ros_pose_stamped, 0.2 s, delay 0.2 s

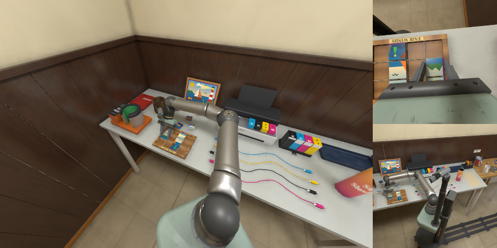R 564 64 32, -35 37 -86, 73 68 0, 47. Base. Head -21 45. Camera 8 121 678, 66 -25 -71, -36 -93 0
pose: {position: {x: 0.5636, y: 0.0636, z: 0.0324}, orientation: {x: -0.383, y: -0.885, z: -0.106, w: 0.241}}
gripper: {position: 0.0471}
base: {forward: 0.0000, left: 0.0000, turn_left: 0.000}
head: {pan: -0.367, tilt: 0.788}

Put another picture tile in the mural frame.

pose: {position: {x: 0.5655, y: 0.0632, z: 0.0373}, orientation: {x: -0.391, y: -0.882, z: -0.108, w: 0.240}}
gripper: {position: 0.0631}
base: {forward: -0.0001, left: -0.0001, turn_left: 0.000}
